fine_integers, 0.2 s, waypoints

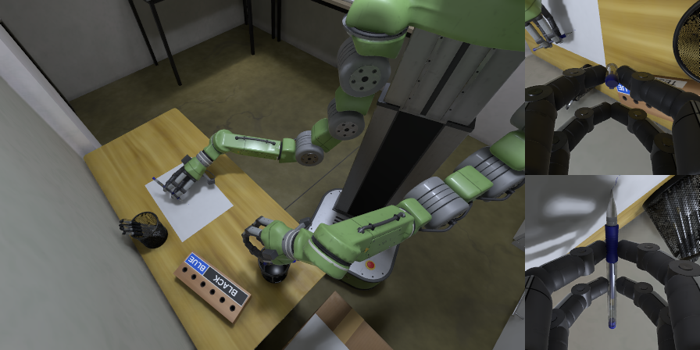R 461 -656 50, 86 -36 -36, 51 67 53, 4, tips 18 -10 146, 18 10 147, -18 9 146, -18 -11 147. L 511 -271 187, -2 -70 -72, 36 66 -66, 5, tips 18 9 146, 18 -11 146, -18 -6 145, -18 4 146. Base. Camera 694 -109 805, -48 -32 -82, -50 87 -4
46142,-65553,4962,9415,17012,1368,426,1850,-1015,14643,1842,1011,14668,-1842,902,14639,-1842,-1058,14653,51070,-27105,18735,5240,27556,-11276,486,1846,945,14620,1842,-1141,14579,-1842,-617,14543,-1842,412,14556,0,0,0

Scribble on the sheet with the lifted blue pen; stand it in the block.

46011,-65346,6456,9397,17022,1403,0,1843,480,13902,1842,-1215,13535,-1842,-1179,13539,-1842,884,13733,51055,-27106,18742,5241,27556,-11278,0,1846,-465,13974,1842,962,13576,-1842,1282,13541,-1842,-1493,13457,-25,15,-1
